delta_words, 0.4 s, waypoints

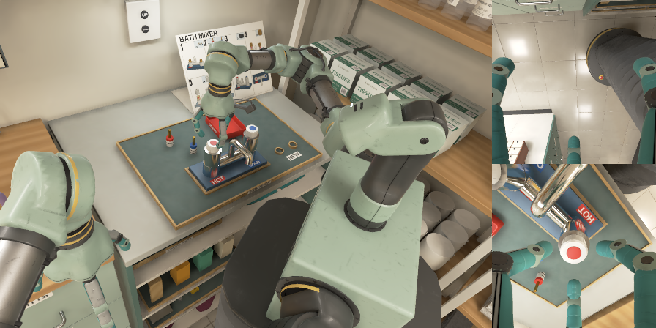R -1 631 755, 0 100 0, -61 0 -79, 59, tips 0 -37 147, 33 19 147, -33 19 147. L -175 548 250, 0 100 0, 42 0 91, 142, tips 0 82 147, 71 -41 147, -71 -41 147. Base. Camera 818, 10 69 71, 99 -14 0

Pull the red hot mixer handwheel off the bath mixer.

R down 36 tipaway 0 close 14t500508500i494496500m506496500 L right 0 B500500500
